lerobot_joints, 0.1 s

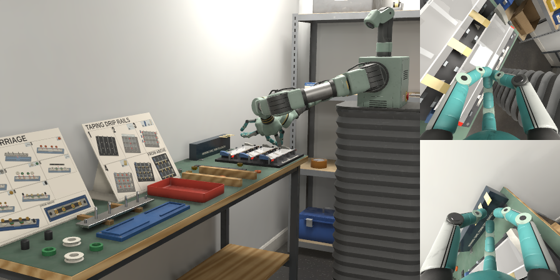R joints 75 27 -108 84 16 -69 -53, 734 -166 87, 94 -4 -35, -35 1 -94, 16, tips 0 -15 146, 14 8 146, -14 8 146. L joints 72 32 -87 92 -95 70 -82, 479 20 73, -16 -58 -80, -36 -72 59, 1, tips 0 9 146, 11 2 147, 0 -5 145. Torso joints 435. Base. Camera -338 2470 505, 43 -89 -16, -90 -43 0
{"right_j1.pos": 74.7, "right_j2.pos": 27.3, "right_j3.pos": -108.1, "right_j4.pos": 83.7, "right_j5.pos": 15.6, "right_j6.pos": -68.7, "right_j7.pos": -52.5, "right_grip.pos": 11, "right_thumb_x.pos": 0.0, "right_thumb_y.pos": -15.5, "right_thumb_z.pos": 146.3, "right_index_x.pos": 14.2, "right_index_y.pos": 8.0, "right_index_z.pos": 146.3, "right_middle_x.pos": -14.4, "right_middle_y.pos": 8.2, "right_middle_z.pos": 146.3, "left_j1.pos": 72.4, "left_j2.pos": 31.7, "left_j3.pos": -87.1, "left_j4.pos": 92.1, "left_j5.pos": -95.4, "left_j6.pos": 70.1, "left_j7.pos": -82.4, "left_grip.pos": 0, "left_thumb_x.pos": 0.0, "left_thumb_y.pos": 8.7, "left_thumb_z.pos": 146.2, "left_index_x.pos": 11.2, "left_index_y.pos": 2.0, "left_index_z.pos": 146.7, "left_middle_x.pos": -0.3, "left_middle_y.pos": -4.9, "left_middle_z.pos": 144.9, "t1.pos": 435.2, "forward.pos": 0.0, "left.pos": 0.0, "turn_left.pos": 0.0}

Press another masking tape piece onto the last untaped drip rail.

{"right_j1.pos": 74.0, "right_j2.pos": 24.4, "right_j3.pos": -108.5, "right_j4.pos": 75.1, "right_j5.pos": 12.9, "right_j6.pos": -62.8, "right_j7.pos": -52.7, "right_grip.pos": 11, "right_thumb_x.pos": 0.0, "right_thumb_y.pos": -14.8, "right_thumb_z.pos": 146.2, "right_index_x.pos": 14.5, "right_index_y.pos": 7.8, "right_index_z.pos": 146.2, "right_middle_x.pos": -14.9, "right_middle_y.pos": 8.9, "right_middle_z.pos": 146.3, "left_j1.pos": 72.4, "left_j2.pos": 31.6, "left_j3.pos": -87.1, "left_j4.pos": 92.1, "left_j5.pos": -95.5, "left_j6.pos": 70.1, "left_j7.pos": -82.4, "left_grip.pos": 0, "left_thumb_x.pos": 0.0, "left_thumb_y.pos": 6.6, "left_thumb_z.pos": 144.7, "left_index_x.pos": 7.0, "left_index_y.pos": 3.3, "left_index_z.pos": 144.8, "left_middle_x.pos": 0.4, "left_middle_y.pos": -3.0, "left_middle_z.pos": 144.7, "t1.pos": 435.2, "forward.pos": 0.0, "left.pos": -0.1, "turn_left.pos": 0.0}
